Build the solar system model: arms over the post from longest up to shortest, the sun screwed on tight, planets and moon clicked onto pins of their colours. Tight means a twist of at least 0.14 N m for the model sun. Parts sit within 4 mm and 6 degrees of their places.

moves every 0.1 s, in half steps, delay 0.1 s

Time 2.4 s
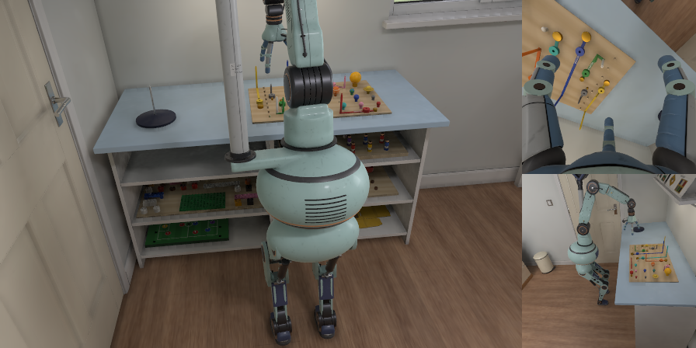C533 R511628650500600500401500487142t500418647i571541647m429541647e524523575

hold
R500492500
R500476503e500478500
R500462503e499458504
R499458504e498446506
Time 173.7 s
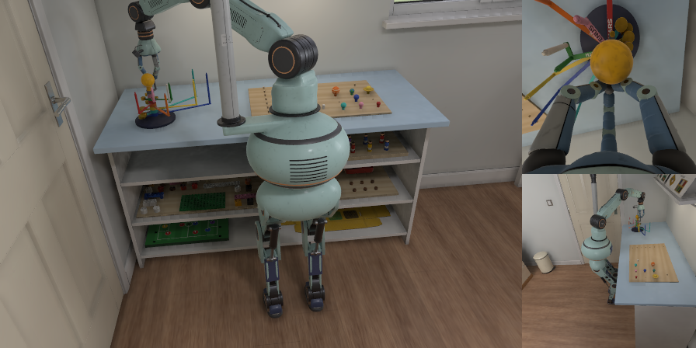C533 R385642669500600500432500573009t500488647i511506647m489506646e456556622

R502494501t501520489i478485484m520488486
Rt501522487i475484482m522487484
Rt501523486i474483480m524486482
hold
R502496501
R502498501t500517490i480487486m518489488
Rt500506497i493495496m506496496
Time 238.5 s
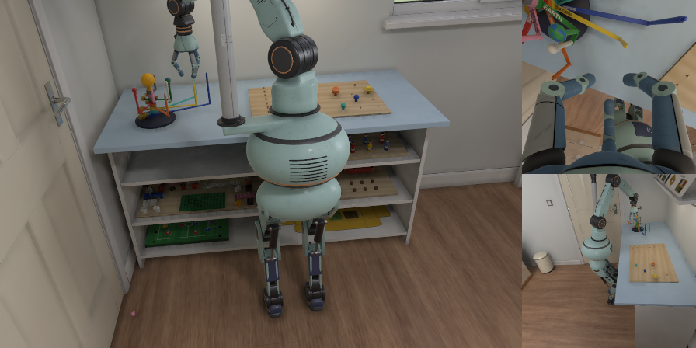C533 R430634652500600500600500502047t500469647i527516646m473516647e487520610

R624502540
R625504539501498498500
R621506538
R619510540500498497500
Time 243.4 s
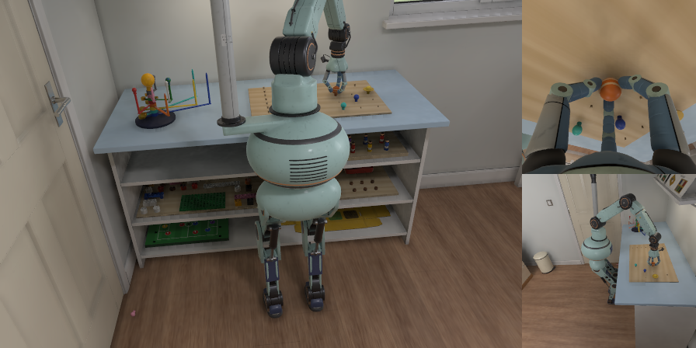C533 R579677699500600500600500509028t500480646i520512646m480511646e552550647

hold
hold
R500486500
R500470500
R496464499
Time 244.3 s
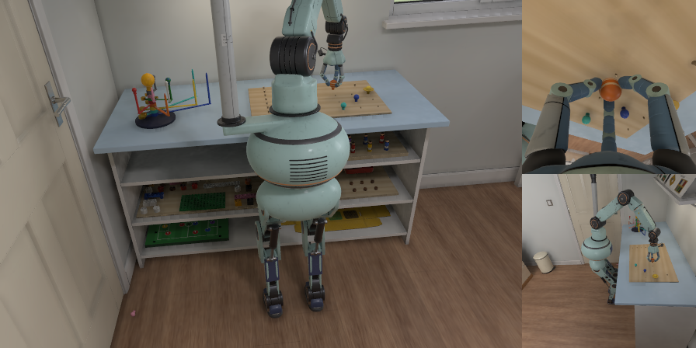C533 R574669697500600500600500509028t500480646i520512646m480511646e549543644

R407480465
R401478463
R398478463499498502500
R398480463
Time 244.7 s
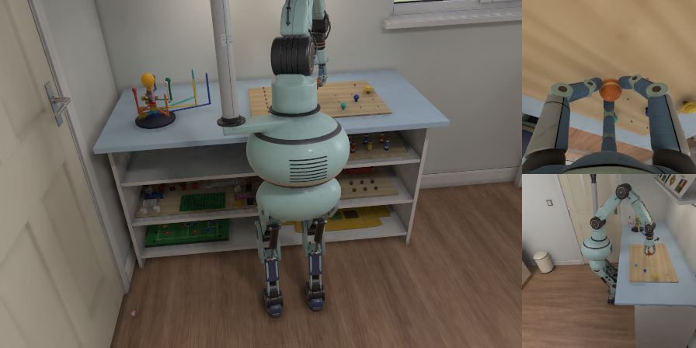C533 R554664690500600501600500509028t500480646i520512646m480511646e538534639

R401480463
R399480462
R399478462500498500500
R401478463
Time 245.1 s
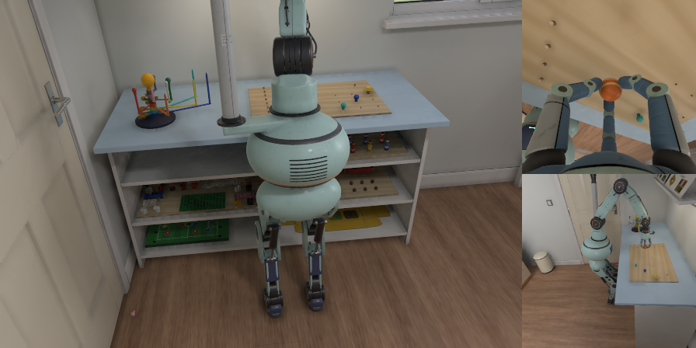C533 R532660681500600501599500510028t500480646i520512646m480511646e527526632

R401480463499498502500
R398480463
R400480464
R401480463499498502500
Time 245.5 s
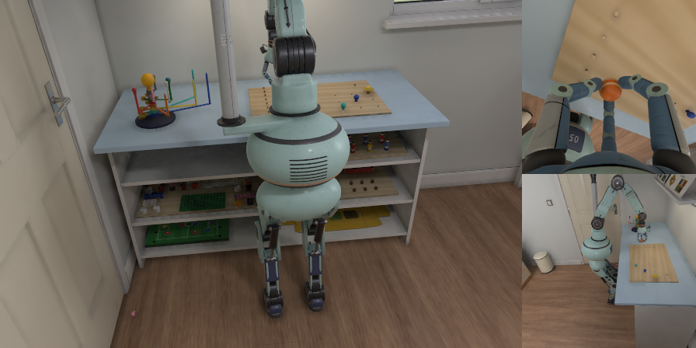C533 R510655673500600501599500511028t500480646i520512646m480511646e517521625

R403480464
R401480463
R401478463499498502500
R398478463
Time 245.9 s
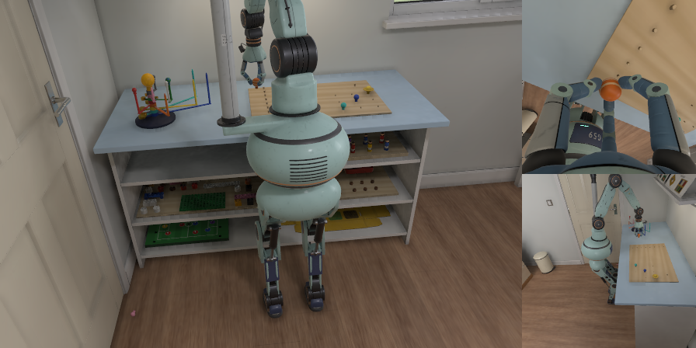C533 R488651665500600500599500512028t500480646i520512646m480511646e508518618

R398480463
R400480464499498502500i474485484m527487484
R400480464
R398478463
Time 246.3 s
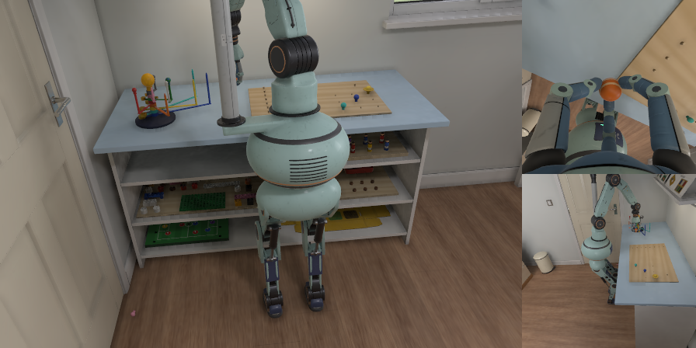C533 R466646657500600500599500514028t500480646i520512646m481511646e501516613

R401480463499498502500
R401480463
R398480463
R400480464
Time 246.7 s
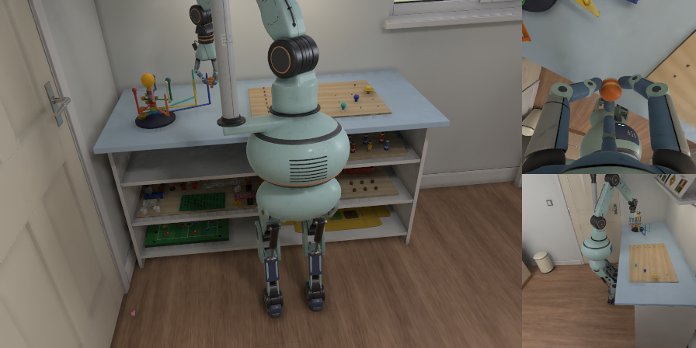C533 R444642648500600500599500515028t500481646i520512646m481511646e493517609

R401480463500498500500
R399478462
R401480463
R403480464
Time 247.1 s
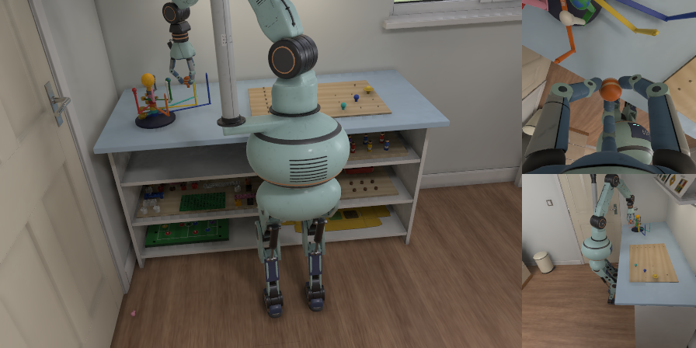C533 R422637640501600501599499516028t500481646i520512646m481511646e483520607

R412482468
R430486474499498502500
R455490484
R479494492
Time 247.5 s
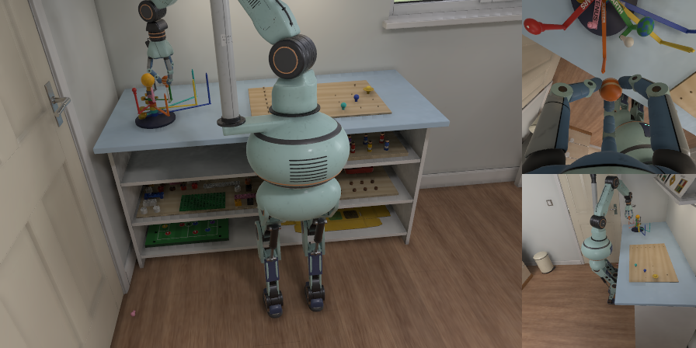C533 R405634634501600500599499516028t500481646i520512646m481511646e473525604

hold
R500500500
Rt500519491i473486484m527487484
R500502500t500522488i469484479m531485480
R498514499t500527485i464480474m536482474
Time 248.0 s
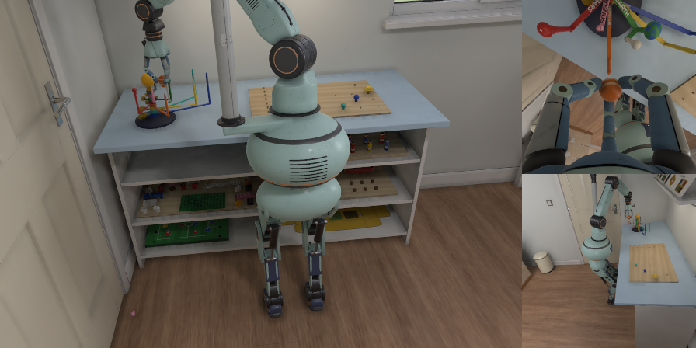C533 R403633633500600500599500516028t500481646i520512646m481511646e472526604

R498526499t500528484i464480472m537481473
R498528499m537481472
R498526499i464479472
R500522500
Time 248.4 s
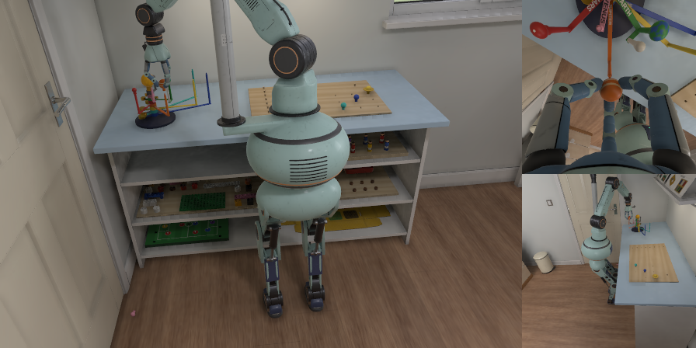C533 R403638633500600500599500516027t500482646i520513645m481511646e470527605

R500518500502500501500
R502516497505500504500
R505516494508500506500
R506512492505500506500
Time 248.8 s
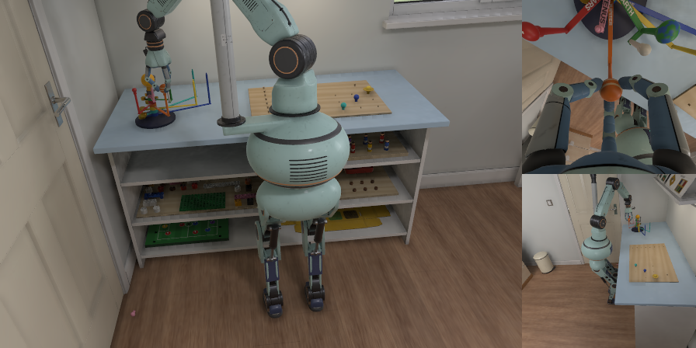C533 R403642633499600502599501516027t500481646i520513645m481511646e469528604

R504512495504500505500
R502514497503500502500
R501516498503500502500
R501518498503500502500
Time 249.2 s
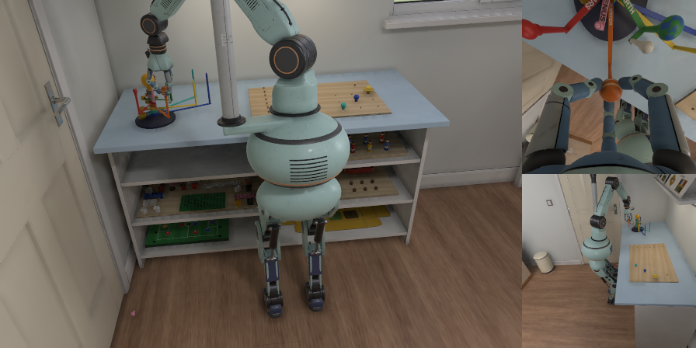C533 R404644632496600505599504516027t500481646i520513645m481511645e470527604

R501520498503500502500
R500522500t500527484m537482473
R500524500502500501500
Rt500528482i466479475m535480474
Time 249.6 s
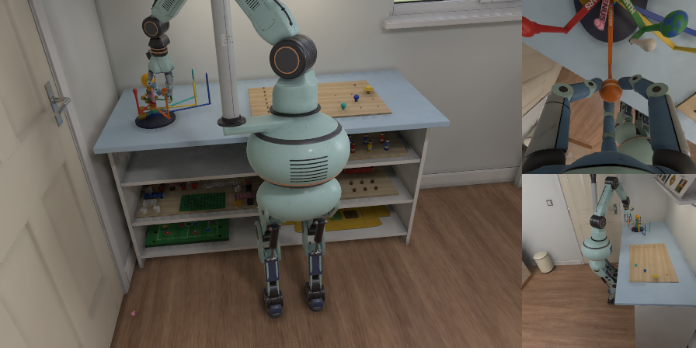C533 R404645631493599508599505516026t500482645i519512645m481511645e470527603

hold
hold
R498510503497500498500
R496500505495500496500
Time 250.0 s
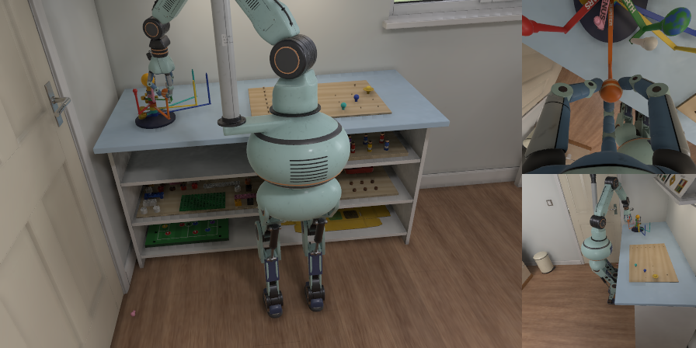C533 R404646631493599508598506516026t500482645i519512645m481511645e470527603

R495494506495500496500
R495488506494500495500
R494486508492500494500
R493488510490500493500
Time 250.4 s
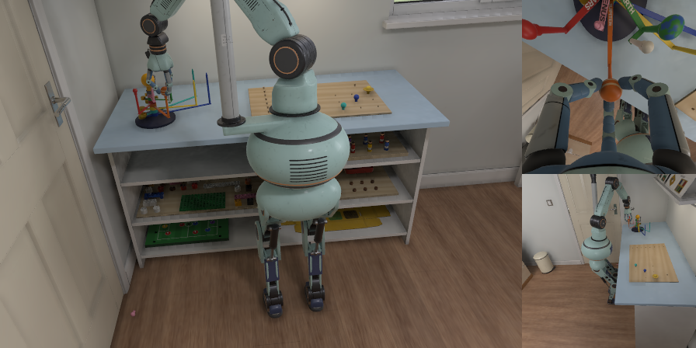C533 R403644632496600505599503516027t500481645i520512645m481511645e470527604

R495486506494500495500
R498486503
hold
hold
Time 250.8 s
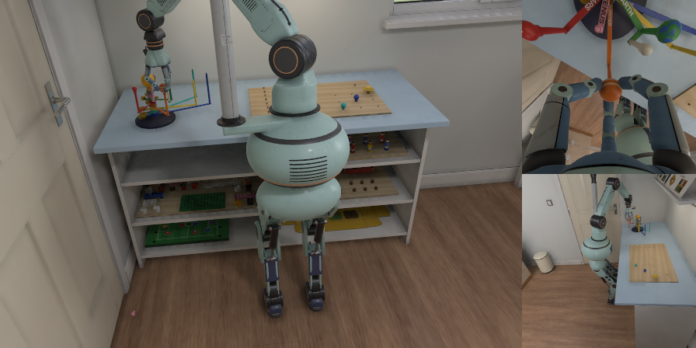C533 R402641633500600500599500516027t500481645i520512645m481510645e469529605

hold
R501502498
R501506498t500522488i472484482m528485482
Rt500508497i490494496m511494496
Rt500499500i501500500m499500500
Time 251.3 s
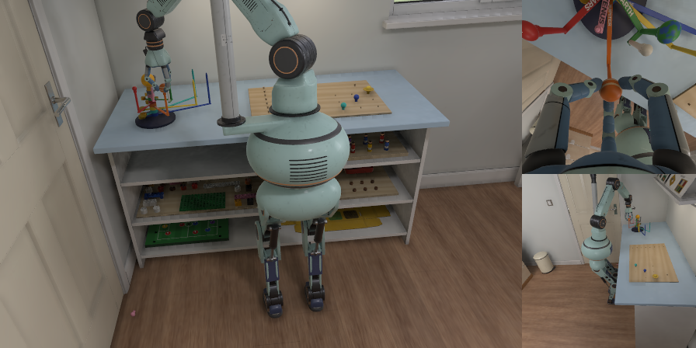C533 R402642633500600500599500516027t500481645i520512645m481511645e469529606

Rt500497500i503501500m498501500
Rt500495500i504502500m497502500
Rt500492500i506503500m495503500
Rt500492501i505502501m495504501
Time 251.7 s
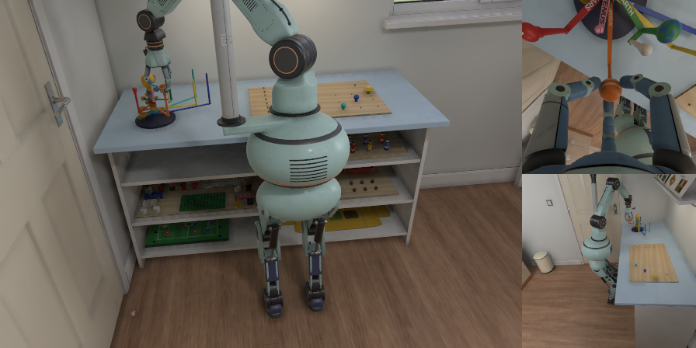C533 R402642633500600500599500516034t500477646i523514646m477512646e469529606

Rt500495501i502500501m497502501
R501498498m499501500
R501482498
R502462501t500503500i497498500m503499500
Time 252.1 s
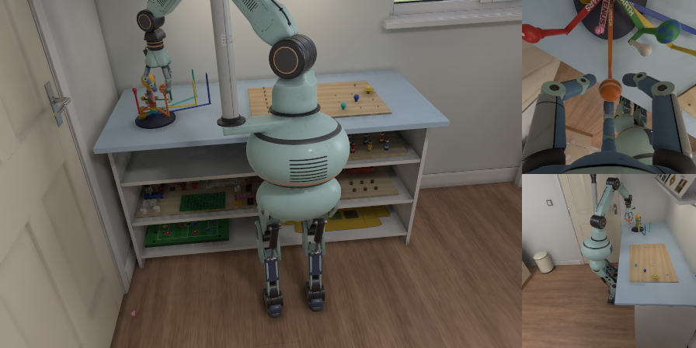C533 R403642633500600500599500516045t500470647i527515647m473515647e469529605

R512448504t500508497i491495497m509495497
R531448508500498500500t500502500i498499500m503499500
R563470519498494499500t500509497i489494496m511494496
R591496531498492499500t500498501i502502501m498502501
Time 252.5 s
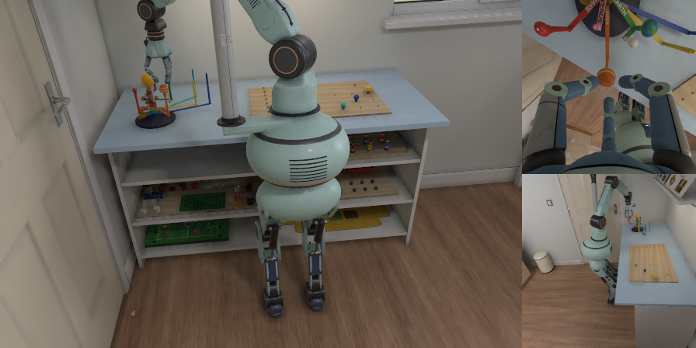C533 R406632634499600500599501517033t500475645i521512645m479512645e475524604

R612512539500490500500
R622518539501488498500
R627518540501486498500m497501501
R627520540501484498500
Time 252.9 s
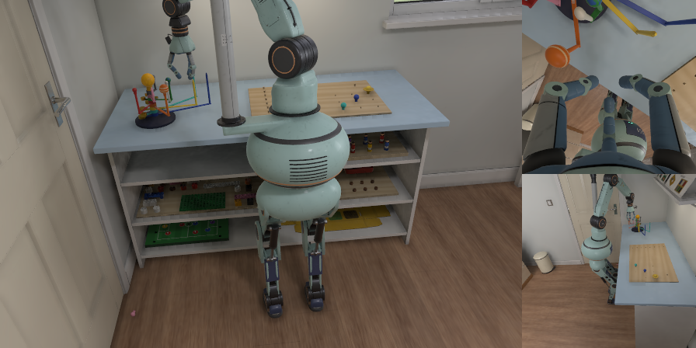C533 R428633642499600500597501524036t500474646i522513646m478513646e488517605

R625520539501484498500
R622518539500484497500
R624518540500482497500
R624518540501482498500
